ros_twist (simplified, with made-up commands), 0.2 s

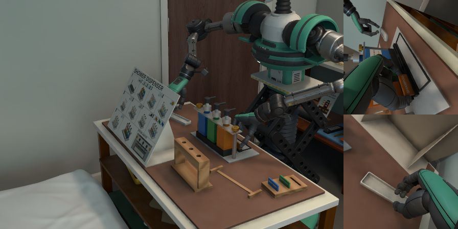R 449 -165 878, 0 0 -100, 98 21 0, 14, tips 15 33 124, 24 61 125, 6 61 125, -10 40 66, -22 39 60. L 396 224 868, 55 0 -84, 1 100 0, 32, tips 15 -14 124, 15 -77 125, 6 -45 63, -10 -43 56, -22 -42 51. Base. Camera 1292 1424 1627, -42 -82 -40, -89 46 -1

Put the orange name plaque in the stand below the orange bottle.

right_twist: {linear: {x: 0.000, y: 0.000, z: 0.000}, angular: {x: 0.00, y: 0.00, z: 0.00}}
right_gripper: {position: 0.013}
right_thumb: {thumb_x: 0.000, thumb_y: 0.000, thumb_z: 0.000}
right_index: {index_x: 0.000, index_y: 0.000, index_z: 0.000}
right_middle: {middle_x: 0.000, middle_y: 0.000, middle_z: 0.000}
right_ring: {ring_x: 0.000, ring_y: 0.000, ring_z: 0.000}
right_little: {little_x: 0.000, little_y: 0.000, little_z: 0.000}
left_twist: {linear: {x: 0.002, y: -0.004, z: -0.008}, angular: {x: 0.00, y: 0.00, z: 0.00}}
left_gripper: {position: 0.031}
left_thumb: {thumb_x: 0.002, thumb_y: 0.060, thumb_z: 0.005}
left_index: {index_x: -0.009, index_y: -0.067, index_z: 0.006}
left_middle: {middle_x: 0.000, middle_y: 0.000, middle_z: 0.000}
left_ring: {ring_x: 0.000, ring_y: 0.000, ring_z: 0.000}
left_little: {little_x: 0.000, little_y: 0.000, little_z: 0.000}
cmd_vel: {linear: {x: 0.000, y: 0.000}, angular: {z: 0.00}}
